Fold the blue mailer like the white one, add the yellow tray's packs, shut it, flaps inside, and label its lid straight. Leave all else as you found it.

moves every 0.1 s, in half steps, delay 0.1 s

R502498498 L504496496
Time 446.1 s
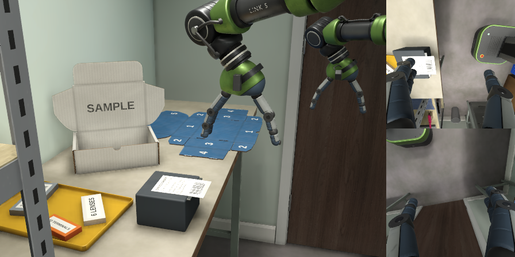C520 R612589546500600500407500537126t500425646i512574647m488574647e639514480 L525573443500600500593500463126t500575645i512426647m488426647e566484393

R485496487505502508500 L495496494502490504500
R457494474514506519500 L483496492505476508500
R434492460521510530500 L473498489505464510500
R421490451525514534500 L469496487507458511500
R412486446525516534500 L467494487505456512500
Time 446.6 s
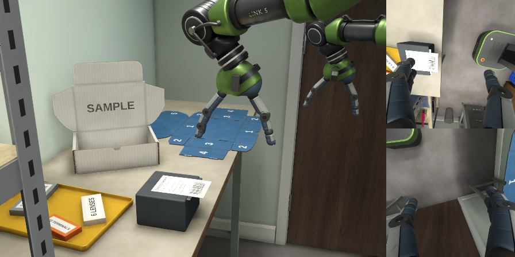C520 R602588541486599510410483541126t500425646i512574647m488574647e642518471 L520573442495600502598505480126t500575645i512426647m488426647e567489389

R406484443527520532500 L467494487505456512500
R400480439525524530500 L466492485505456510500
R395476434525528526500 L466490485505454510500
R395472432520530522500 L466488483505454510500
R395468430518532518500 L466484481505454510500
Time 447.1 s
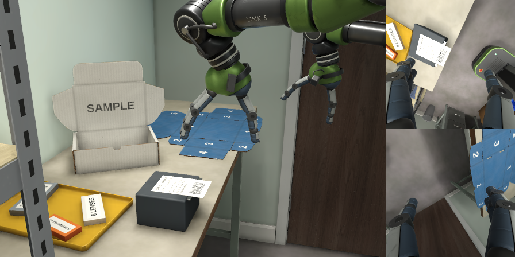C520 R580584529471590533424458550126t500425646i512574647m488574647e644522459 L512572440487599502598513514126t500575645i512426647m488426647e568495382

R395466428514534517500 L466482479505456510500
R395464428509536515500 L466480477505456508500
R395462430503538512500 L466480477505454508500
R395460430499540510500 L465478475507454505500
R397460431495542509500 L465476473507454505500
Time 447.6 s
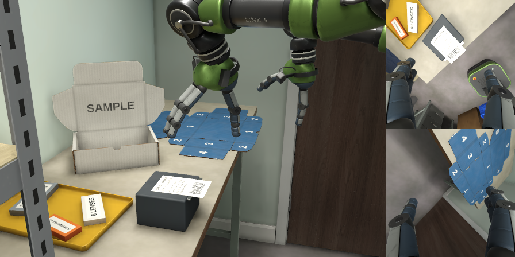C520 R557576514474585546445448565126t500425646i512574647m488574647e637520456 L504568435481598500587517547126t500575645i512426647m488426647e570500377

R399460431491542509500 L463472471506454503500
R405460435487542509500 L465470469506454503500
R410460438483542510500 L463468467508456501500
R414460442481540510500 L463466467508456501500
R418462446479538510500 L460466464510456501500
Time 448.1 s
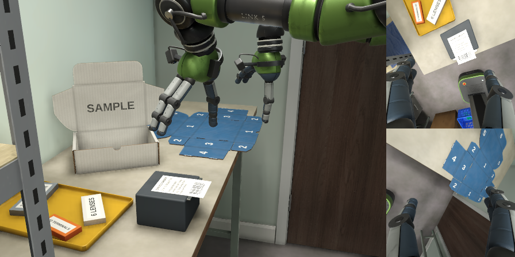C520 R536568501483588545472452583126t500425646i512574647m488574647e621514458 L496562429480598498565515574126t500575645i512426647m488426647e569502371

R423464447477536512500 L458464464512456501500
R427468451475536512500 L456462462514456499500
R431468454473536515500 L452462462518458498500
R434470456473534515500 L450462461520458500500
R438472460473534517500 L461470468516468500500
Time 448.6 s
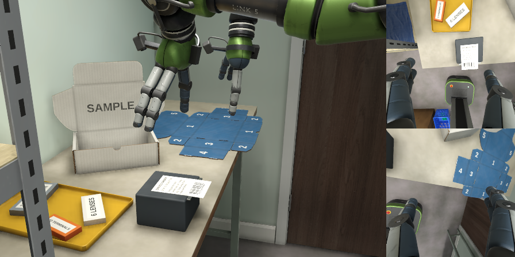C520 R520561490486594533501467594126t500425646i512574647m488574647e610507460 L485554421481598502538505592126t500575645i512426647m488426647e568504365

R440474460474532519500 L478482480510480501500
R444474461474532519500
R444474463474530521500
R446476465472530521500
R449478467472530523500
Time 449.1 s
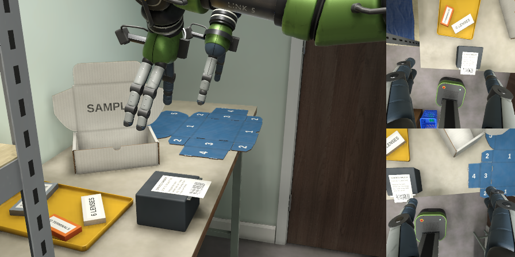C520 R506556481479596518527488596126t500425646i512574647m488574647e605503461 L482552419480598505529501596126t500575645i512426647m488426647e567504363

R461482474478522518500
R478490484487512511500
hold
hold
hold
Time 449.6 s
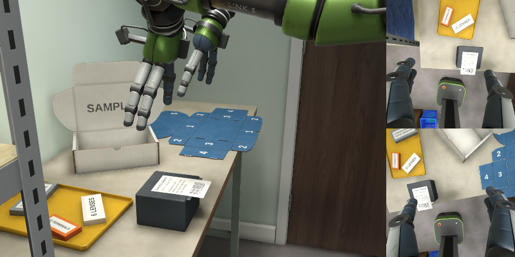C520 R501554478473596510537500593126t500425646i512574647m488574647e605503461 L482552419480598505530501596126t500575645i512426647m488426647e567504363

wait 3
R504496498 L504496498
R506496497
hold
R504498500
L504498500
hold
hold
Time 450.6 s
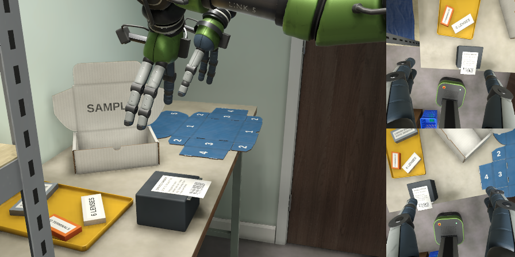C520 R501554478473596510537500593126t500425646i512574647m488574647e605503461 L483552419480598505530501596126t500575645i512426647m488426647e568504363

B500498500
B501494501
B503487501
B505480502
B506474503
B507468503
